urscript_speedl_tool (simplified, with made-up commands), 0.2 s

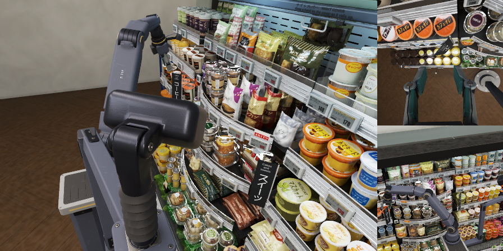R -91 370 1127, 23 92 31, 37 21 -91, 50. Camera 1571, 2 54 84, 100 -3 0

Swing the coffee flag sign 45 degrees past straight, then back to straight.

speedl(in_tool([0.005, -0.020, 0.015, 0.00, 0.04, 0.00]), a=5)
rq_move(123)
